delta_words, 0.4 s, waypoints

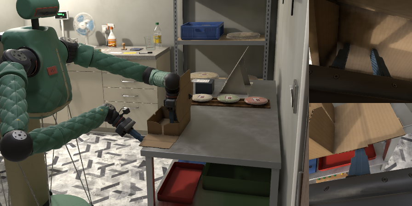R -85 670 1622, 77 58 -26, -32 0 -95, 0. L 74 651 1817, 0 100 0, -32 0 -95, 45. Base. Camera 666, -1 29 96, 100 4 0

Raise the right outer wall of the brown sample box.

R right 15 down 4 near 5 cw 1 L down 10 near 1 tipaway 0 B500500500
